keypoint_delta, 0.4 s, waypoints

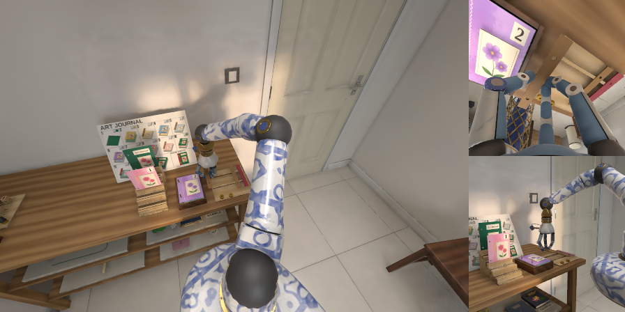R -118 700 586, 0 100 1, 95 0 30, 12, tips 0 -30 146, 5 2 147, -6 2 147. Base. Camera 1601, 0 70 71, 100 0 0

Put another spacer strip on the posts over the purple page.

R417495470503499500494499497t500508498i486493492m514494492 B500500500
